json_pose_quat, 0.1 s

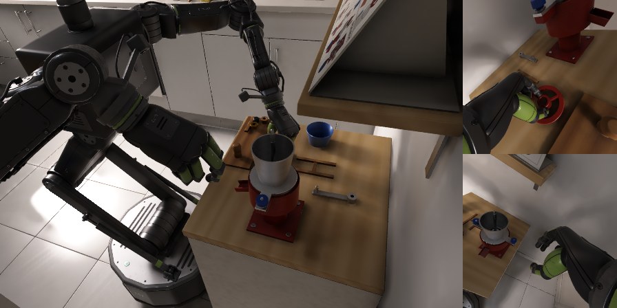R 465 -284 324, -1 18 -98, 100 1 0, 36, tips 15 21 124, 24 72 125, 6 72 125, -10 40 66, -22 39 60. L 493 99 23, -12 -21 -97, -87 49 0, 15, tips 15 -26 125, 15 -66 125, 6 -44 63, -10 -41 57, -22 -42 51. Base. Camera 687 -588 686, -34 66 -68, 92 37 -10
{"right": {"position": [0.465, -0.284, 0.324], "rotation": [0.066, -0.702, -0.707, -0.062], "gripper": 0.036, "thumb": [0.015, 0.021, 0.124], "index": [0.024, 0.072, 0.125], "middle": [0.006, 0.072, 0.125], "ring": [-0.010, 0.040, 0.066], "little": [-0.022, 0.039, 0.060]}, "left": {"position": [0.493, 0.099, 0.023], "rotation": [0.102, 0.500, -0.858, 0.060], "gripper": 0.015, "thumb": [0.015, -0.026, 0.125], "index": [0.015, -0.066, 0.125], "middle": [0.006, -0.044, 0.063], "ring": [-0.010, -0.041, 0.057], "little": [-0.022, -0.042, 0.051]}, "base": [0.000, 0.000, 0.000]}

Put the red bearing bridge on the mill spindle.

{"right": {"index": [0.024, 0.073, 0.125], "middle": [0.006, 0.073, 0.125], "little": [-0.021, 0.039, 0.060]}, "left": {"position": [0.493, 0.098, 0.033], "gripper": 0.000, "thumb": [0.016, -0.036, 0.122], "index": [0.017, -0.056, 0.123], "ring": [-0.011, -0.042, 0.056], "little": [-0.021, -0.041, 0.052]}}
